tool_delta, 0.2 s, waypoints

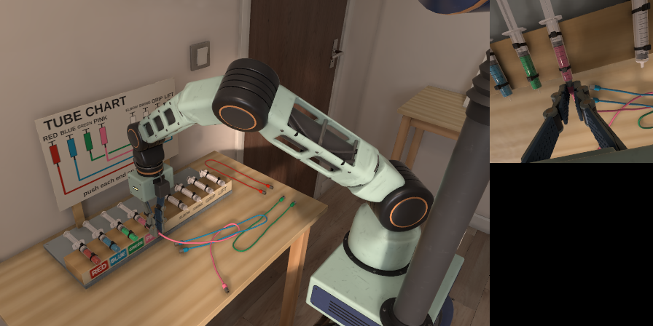R -206 705 779, 1 100 -1, 64 0 77, 10. Base. Camera 781, 2 53 85, 100 -4 0

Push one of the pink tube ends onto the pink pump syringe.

R500500500500500500490 B500500500
